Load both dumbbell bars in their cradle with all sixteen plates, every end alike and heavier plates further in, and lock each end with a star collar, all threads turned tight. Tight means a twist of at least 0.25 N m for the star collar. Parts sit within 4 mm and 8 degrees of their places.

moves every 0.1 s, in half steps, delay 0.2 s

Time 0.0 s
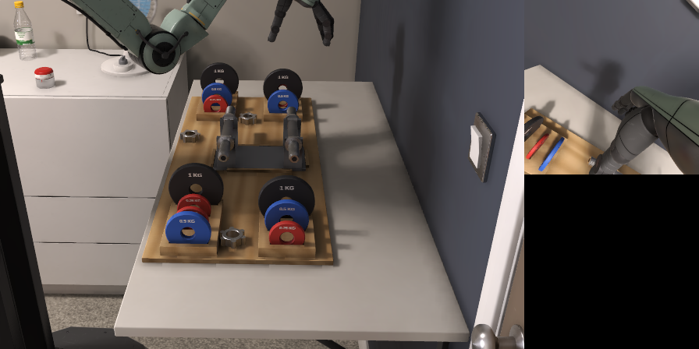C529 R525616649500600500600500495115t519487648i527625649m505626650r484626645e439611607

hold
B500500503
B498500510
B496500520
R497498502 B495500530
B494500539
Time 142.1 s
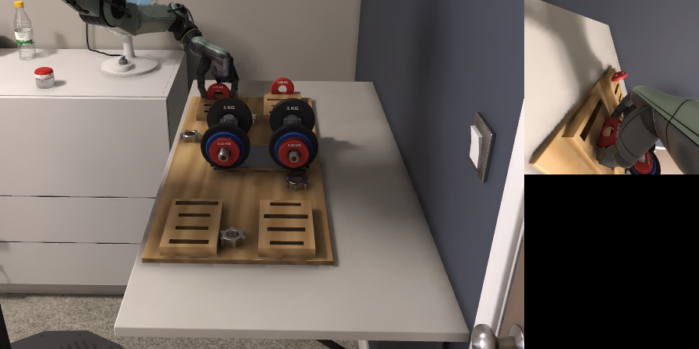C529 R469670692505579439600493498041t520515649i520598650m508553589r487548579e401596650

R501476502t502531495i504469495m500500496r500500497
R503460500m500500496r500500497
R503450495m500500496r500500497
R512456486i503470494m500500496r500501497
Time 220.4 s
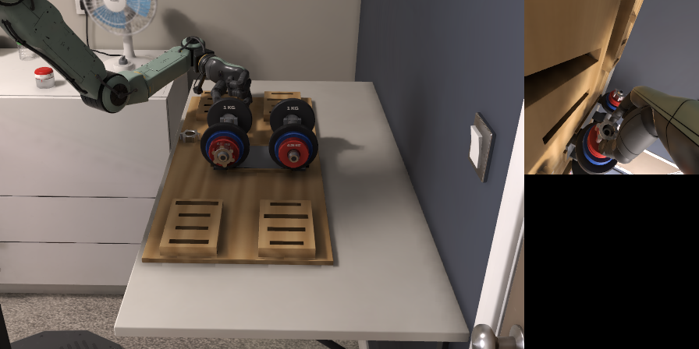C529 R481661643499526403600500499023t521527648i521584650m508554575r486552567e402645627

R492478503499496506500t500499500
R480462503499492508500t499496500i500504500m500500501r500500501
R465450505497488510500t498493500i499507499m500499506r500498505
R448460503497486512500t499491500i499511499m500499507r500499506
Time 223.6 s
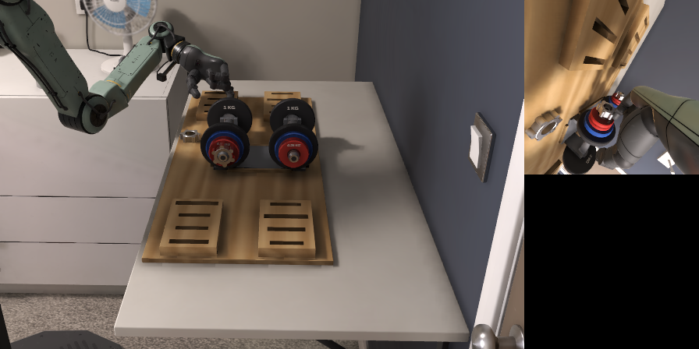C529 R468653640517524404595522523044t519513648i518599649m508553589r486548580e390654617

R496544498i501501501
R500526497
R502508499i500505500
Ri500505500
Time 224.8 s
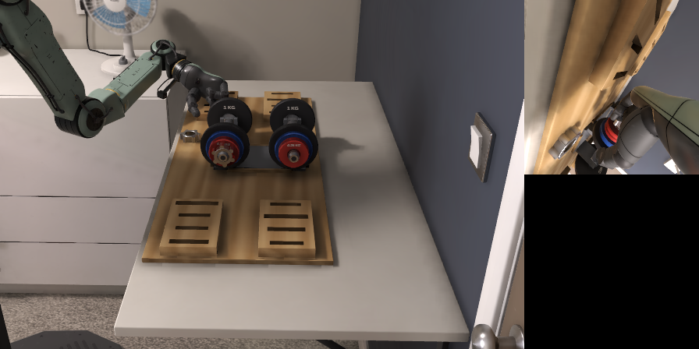C529 R470666639517523404595524522042t519513648i521597650m508553589r486548580e389656614

R527466499
R514460499i499500500
R499460498i499498500
R485462497i499495500
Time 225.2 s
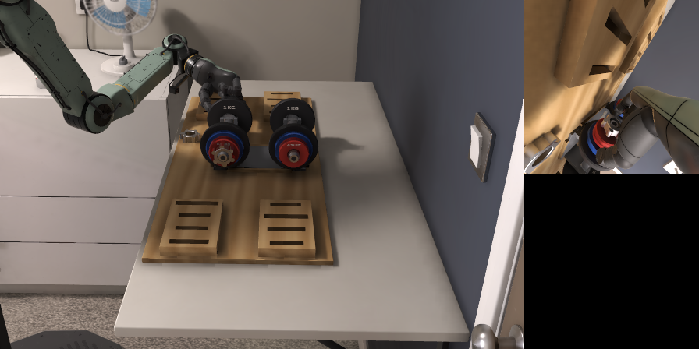C529 R478660639516523404595524522046t519513648i519605650m508553589r486548580e393654616

R470470498i500494500
R462480500i501495500
R459496500
R459510500i501495500
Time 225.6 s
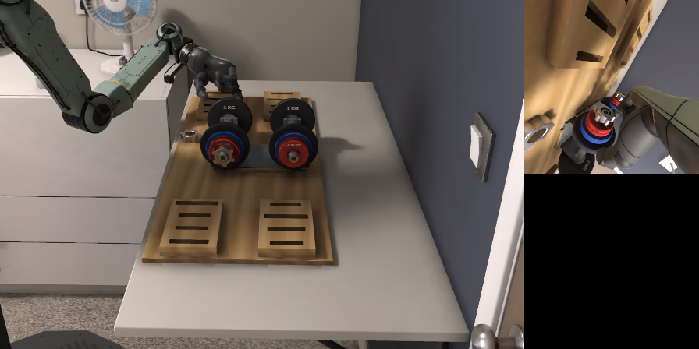C529 R473653638517524404595523523045t519513648i518603650m508553589r486548580e393654617

R466526499i502495500
R476540499i502496501
R492548496i502499501
R508546497i502502501
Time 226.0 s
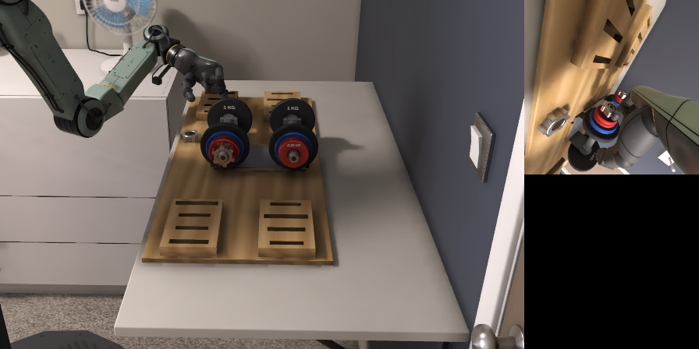C529 R465655638517524404595522523042t519513648i519595649m508553589r486548580e388656614

R523538497i501505500
R536530497i500506500
R543514496i499508500
R546498497i499509500
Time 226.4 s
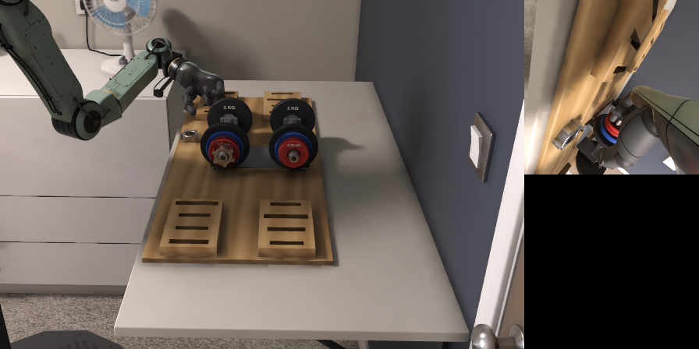C529 R467664638517523404595523522040t519513648i521592650m508553589r486548580e387657612

R542482498
R532470498i498504499
R516462498i498502499
R502458499
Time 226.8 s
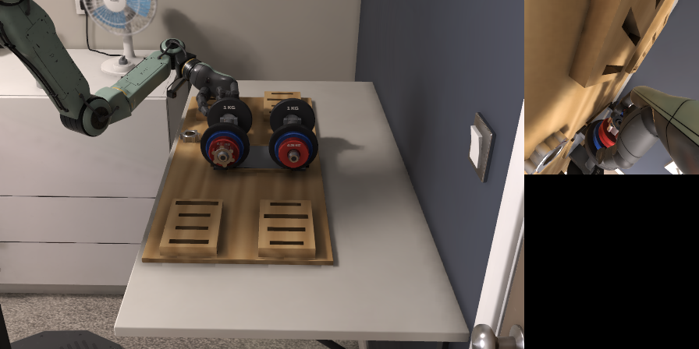C529 R476663637516523404595524522044t519513648i521601650m508553589r486548580e392655614

R486462498i498499500
R474468500i499497500
R466482499i499496500
R460496498i500494500
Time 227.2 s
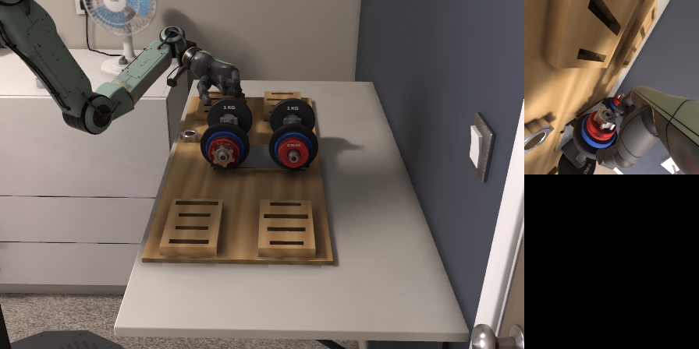C529 R477656637517524404595524522046t519513648i519604649m508553589r486548580e393654616

R466508499i501493501
R472516500i502491501
R479524499
R488528497i502496500
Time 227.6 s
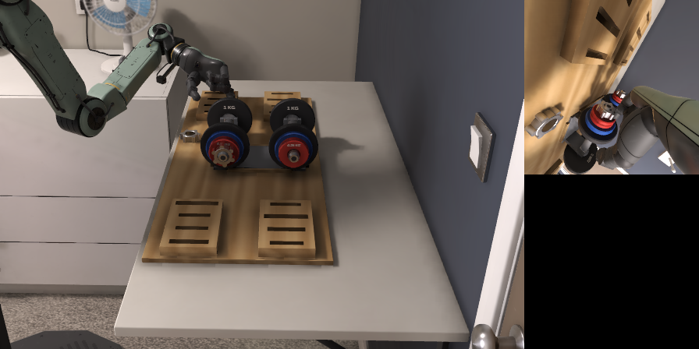C529 R469653637518524404595521523044t519513648i518601650m508553589r486548580e390655614

R495524497i502501500
R498518497i501504500
R500512497i501507500
Ri501508500
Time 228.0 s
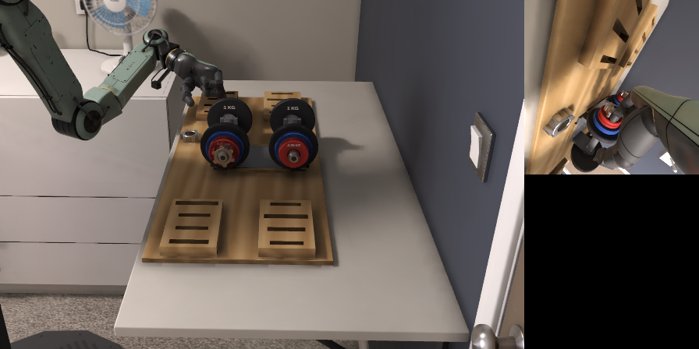C529 R465657637517523404595522523039t519513648i520591650m508552589r486548580e387657612

Ri500509501
Ri500510501
Ri500511500
R506508498i500512500
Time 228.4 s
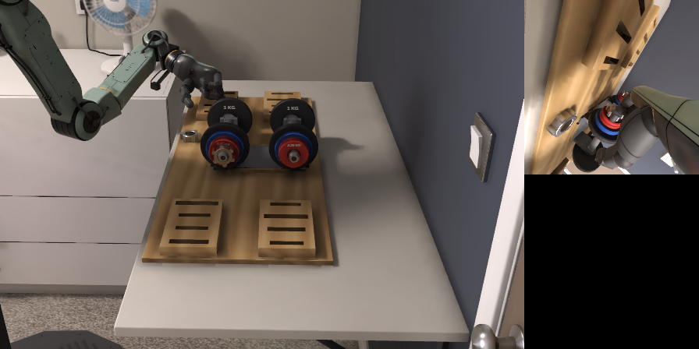C529 R465658637517523404595523523040t519513648i520592650m508553589r486548580e387657612

R507516499i500513500
R509520498i500514500
R512518498i499515499
R513516497i499516499
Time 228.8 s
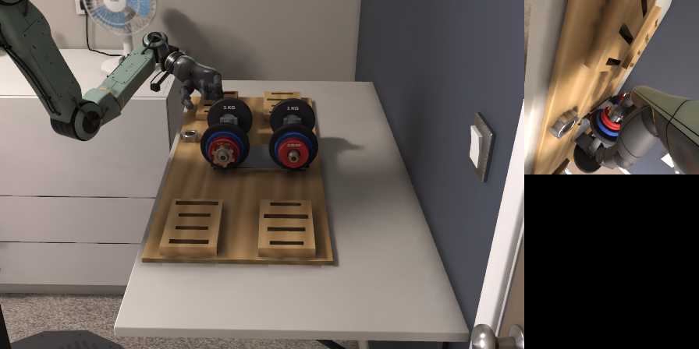C529 R465659637517523404595523523040t519513648i520593650m508553589r486548580e387657612

R515514496i498517499
R516512498i498519499
R517510499
R519506498i497519499
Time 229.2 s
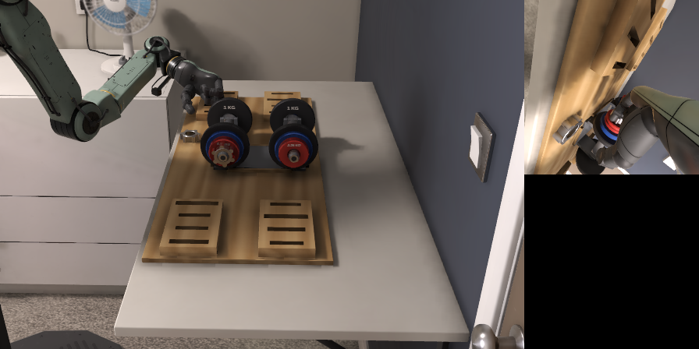C529 R465663637517523404594524523041t519513648i521594650m508553589r486548580e387657611

R517502499i496517498
R514498499
Ri495514498
Ri495512498
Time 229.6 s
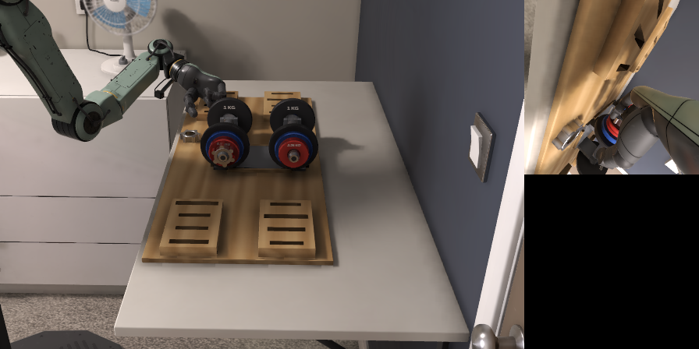C529 R467665636517523404594525522044t519513648i522601650m508553589r486548580e388657611

Ri494512498
Ri494511498
R514498499i493510498
R522500498
R524498499i493511499
R526496497
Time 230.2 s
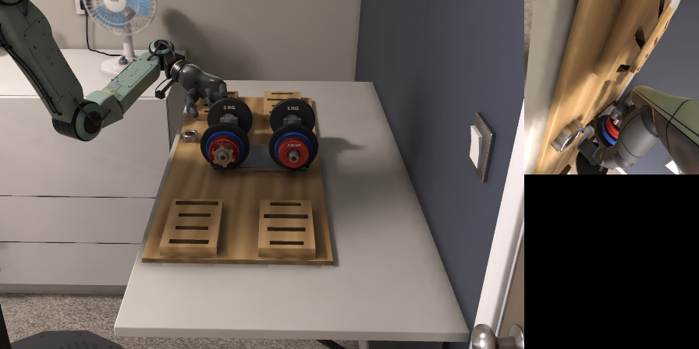C529 R468665637517523404594525523043t519513648i520599650m508553589r486548580e388657612

R525494496
R525492493i493519498
R525490493i493522498
R525488493i493525498
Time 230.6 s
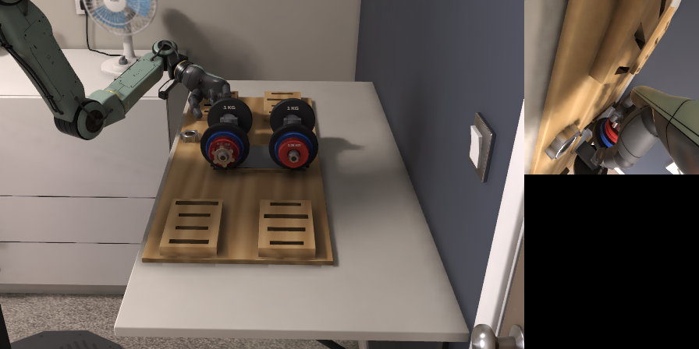C529 R470666637517523404594526523039t519513648i520591650m508553589r486548580e389656612

R525488493i492527497
Ri492530497
R522488493i491533496
Ri491535496
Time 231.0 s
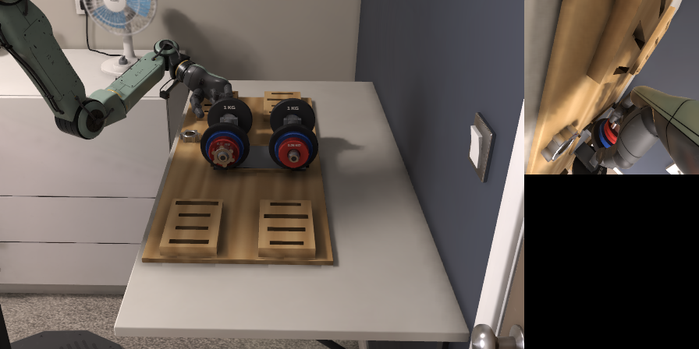C529 R471665637517523404594526523038t519513648i521588650m508553589r486548580e390656613

Ri490536495
Ri490538495
R512492493i490539494
R501500494i490541493
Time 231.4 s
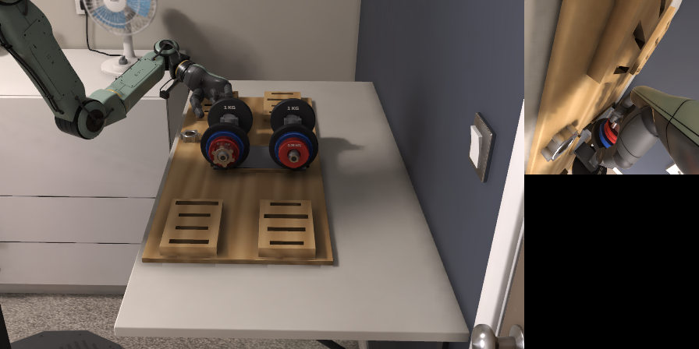C529 R471665637517523404594526523038t519513648i521589650m508553589r486548580e390656613

R492502496i490540492
R489504499
R492508506i493531493
R497514515i494525493
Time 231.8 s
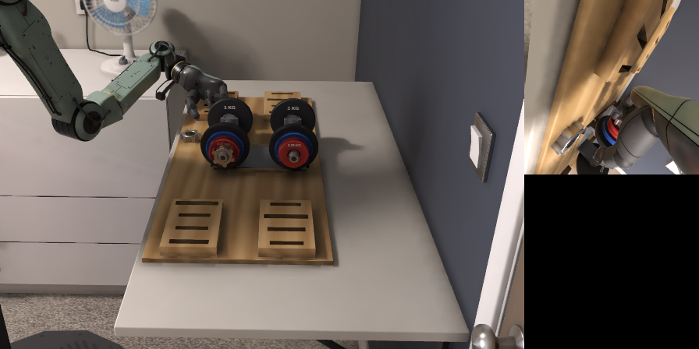C529 R468666636517523404594525523044t519513648i518601649m508553589r486548580e388657611

R499510518504500499500i496515495
R496506511510498500500i501487503
R490502503516498500500i504472506
R489500499517498502500i504473505
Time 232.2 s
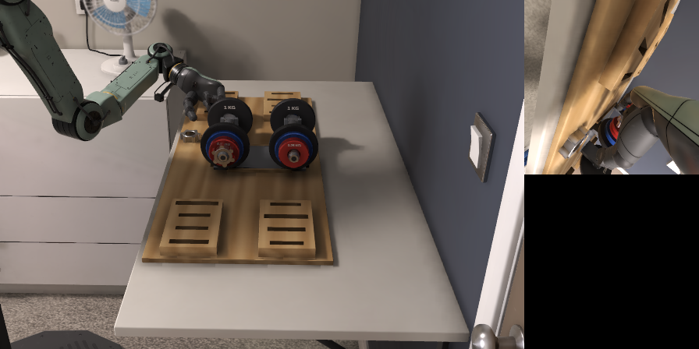C529 R466668639517525405594523523059t519513648i515630644m508553589r486548580e387657612

R493498498520498502500i503484502
R495498497521498504500
R493496495521498504500
R493496495522498503500i500499500
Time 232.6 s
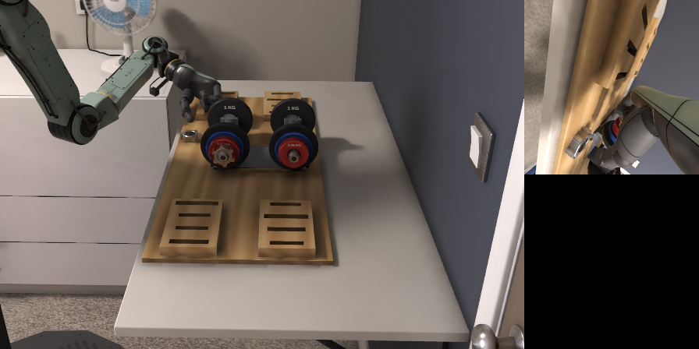C529 R464669639518539410594521528044t519513648i519600650m508553589r486548580e386658609

R492496493522498503500
R492496493522498503500
R492494493524498504500
R491494492525498506500
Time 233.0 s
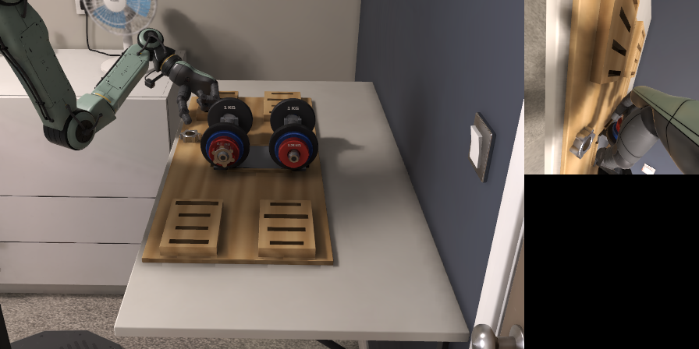C529 R462669638519554418592518534043t519513648i519599650m508553589r486548580e384660605

R491494492527496504500
R491496492528496503500
R490496490528498503500
R490496490527498504500
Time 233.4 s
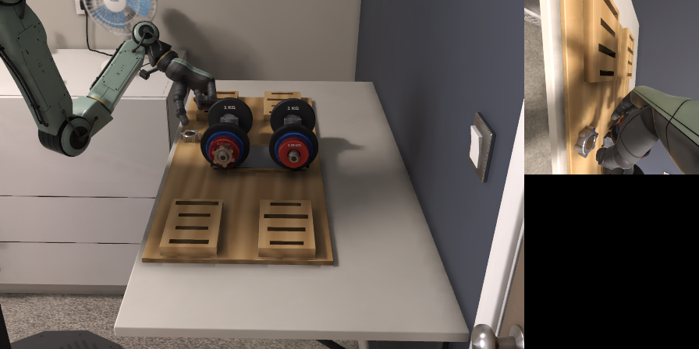C529 R461668637519570432591514540043t519513648i519599650m508553589r486548580e382661600

R490496490527498504500
R491498489525496503500
R491498489525496503500
R491500489524498504500
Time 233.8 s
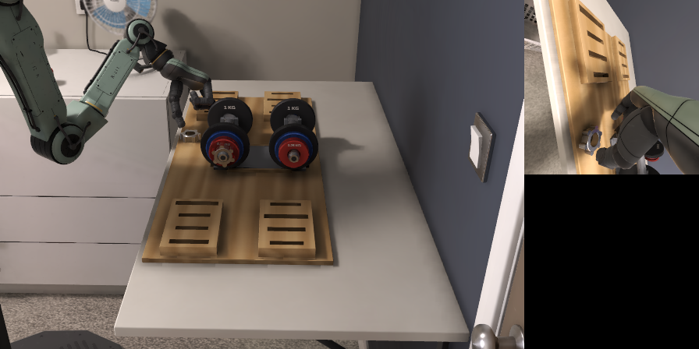C529 R458668636518584448590507544043t519513648i519599650m508553589r486548580e380663593

R490500490522498503500
R490502490521498504500
R490504490515498503500
R491506492
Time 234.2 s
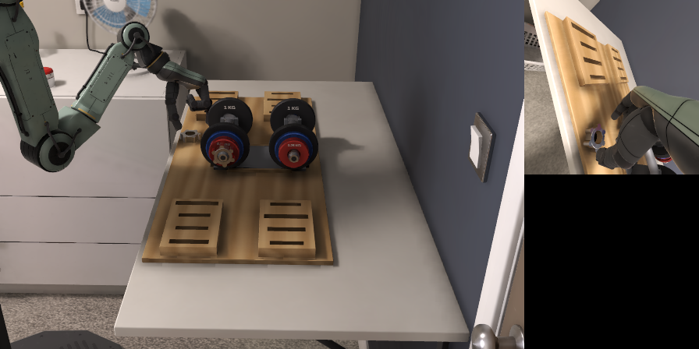C529 R456668635517592465588501547043t519513648i519599650m508553589r486548580e376664586

R493506495503500500500
hold
hold
hold
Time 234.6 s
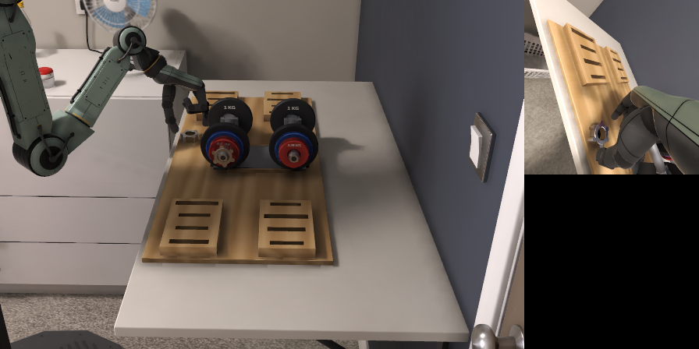C529 R454670633516594470588500547043t519513648i519599650m508553589r486548580e372665582

hold
R500506500t500503500i500497500
R500514500t500505500i500495500
R500522500t500505500i500495500
R502524499t500505500i500495500
R500522497t500504500i500495500
